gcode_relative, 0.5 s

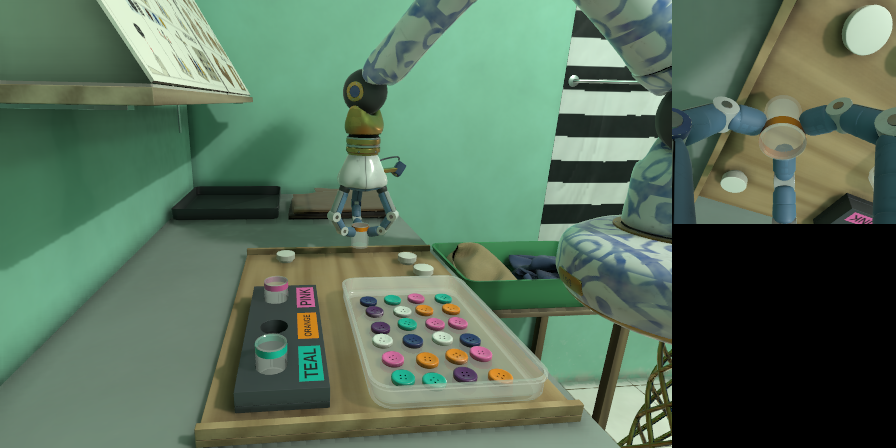R 523 -137 857, 0 0 -100, -10 100 0, 27, tips 0 -23 131, 19 10 132, -17 10 132. Base. Camera 570 592 1092, 0 -96 -28, -100 0 2

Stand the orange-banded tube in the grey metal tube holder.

G91 G1 X37.0 Y91.8 Z24.4 A0.0 B0.0 C0.0 S11.9
M100 (middle) -1.1 -0.4 0.0
